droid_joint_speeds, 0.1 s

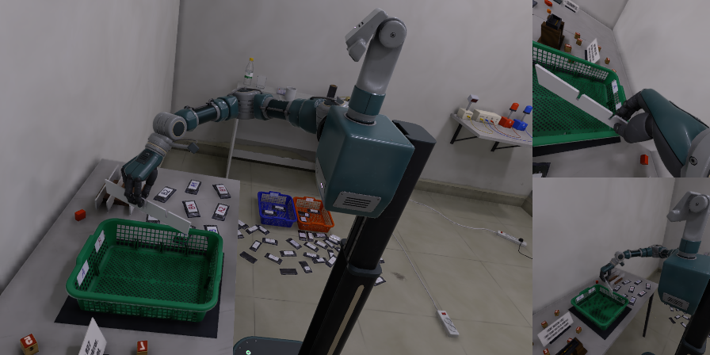R joints 72 44 -83 97 87 -43 -12, 564 -23 166, 3 12 -99, 49 86 12, 0, tips 15 39 124, 23 54 125, 6 54 125, -10 42 56, -22 42 51. Torso joints 766. Base. Camera 371 823 784, -13 -86 -49, -98 4 21

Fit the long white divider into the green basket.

[-0.01, -0.40, 0.02, -0.20, 0.41, -0.18, -0.65, 1.00, 0.000, 0.000, 0.000, 0.000, 0.000, 0.000, 0.000, 0.000, 0.000, 0.000, 0.000, 0.000, 0.000, 0.000, 0.000, 0.000, 0.000, 0.000, 0.00]
